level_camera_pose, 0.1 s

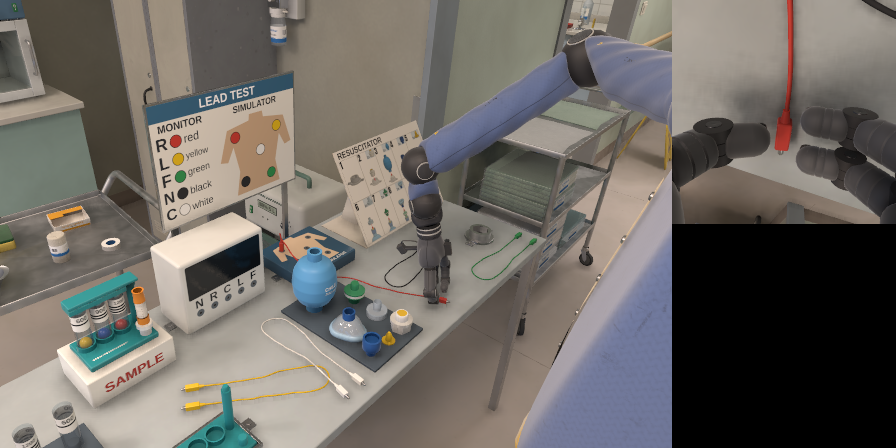R 284 842 1092, 21 97 -9, 34 1 94, 19, tips 0 -21 158, 15 20 160, -15 20 160. Base. Camera 862, 1 50 86, 100 -2 0
R571710523521597491534501594019t500500500i500500500m500500500 B500500500

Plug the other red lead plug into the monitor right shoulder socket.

R571713523521597491534501594019t500499500i500499500m500499500
